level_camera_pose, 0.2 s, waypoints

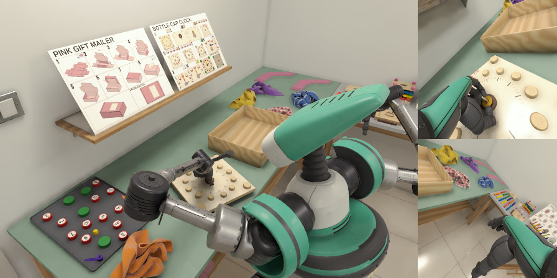R 661 617 1052, -2 100 0, 16 1 99, 96, tips 15 -12 123, 21 106 124, 4 106 125, -13 107 122, -28 104 102. L 6 787 885, 20 98 3, 28 -3 -96, 11, tips 18 -29 106, 17 -66 108, 7 -44 66, -10 -40 59, -21 -40 54. Base. Camera 824, 0 55 84, 100 -1 0
R665654513498600500516501599096t500500500i500500500m500500500r500500500l500500500 L501697471520598503528497404011t500500500i500500500m500500500r500500500l500500500 B500500500

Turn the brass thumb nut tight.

L502697471521598498499498400000t500495498i502509497m500500497r500499499l500499498
